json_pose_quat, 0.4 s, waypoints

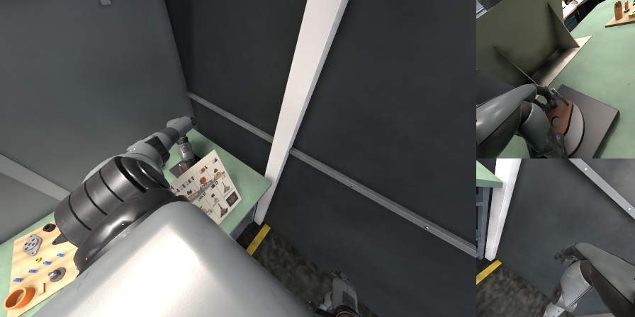R 293 -198 834, 1 1 -100, 100 0 1, 96, tips 17 -13 122, 29 106 123, 6 107 125, -18 107 121. L 325 591 835, -2 1 -100, 35 94 0, 31, tips 16 -14 111, 27 -79 112, 6 -45 64, -14 -43 57. Base. Head 40 52. Camera 106 47 1548, 48 40 -78, 64 -77 0
{"right": {"position": [0.293, -0.198, 0.834], "rotation": [0.000, -0.707, -0.707, -0.006], "gripper": 0.096, "thumb": [0.017, -0.013, 0.122], "index": [0.029, 0.106, 0.123], "middle": [0.006, 0.107, 0.125], "ring": [-0.018, 0.107, 0.121]}, "left": {"position": [0.325, 0.591, 0.835], "rotation": [0.011, -0.179, -0.984, -0.002], "gripper": 0.031, "thumb": [0.016, -0.014, 0.111], "index": [0.027, -0.079, 0.112], "middle": [0.006, -0.045, 0.064], "ring": [-0.014, -0.043, 0.057]}, "base": [0.000, 0.000, 0.000], "head": [0.698, 0.900]}

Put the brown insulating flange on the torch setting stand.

{"right": {"position": [0.293, -0.197, 0.834], "rotation": [0.000, -0.707, -0.707, -0.005], "index": [0.029, 0.106, 0.124]}, "left": {"position": [0.326, 0.590, 0.834], "rotation": [0.010, -0.182, -0.983, -0.001], "thumb": [0.016, -0.013, 0.112], "index": [0.027, -0.079, 0.113], "ring": [-0.013, -0.043, 0.057]}}
